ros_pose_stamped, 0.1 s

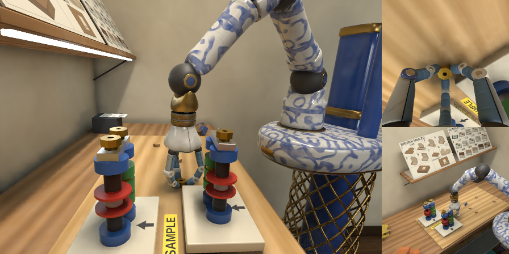R 544 106 26, 0 -1 -100, -6 100 -1, 23, tips 0 -21 146, 17 10 145, -16 10 145. Base. Camera 713 600 300, -35 -91 -25, -94 35 4
pose: {position: {x: 0.5439, y: 0.1062, z: 0.0260}, orientation: {x: -0.031, y: 1.000, z: -0.005, w: 0.001}}
gripper: {position: 0.0235}
thumb: {thumb_x: 0.0000, thumb_y: -0.0206, thumb_z: 0.1457}
index: {index_x: 0.0172, index_y: 0.0098, index_z: 0.1450}
middle: {middle_x: -0.0162, middle_y: 0.0097, middle_z: 0.1451}
base: {forward: 0.0000, left: 0.0000, turn_left: 0.000}

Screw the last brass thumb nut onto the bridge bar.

pose: {position: {x: 0.5440, y: 0.1063, z: 0.0348}, orientation: {x: -0.031, y: 1.000, z: -0.005, w: 0.001}}
gripper: {position: 0.0090}
thumb: {thumb_x: 0.0000, thumb_y: -0.0118, thumb_z: 0.1423}
index: {index_x: 0.0065, index_y: 0.0038, index_z: 0.1400}
middle: {middle_x: -0.0055, middle_y: 0.0027, middle_z: 0.1399}
base: {forward: -0.0001, left: -0.0001, turn_left: 0.000}
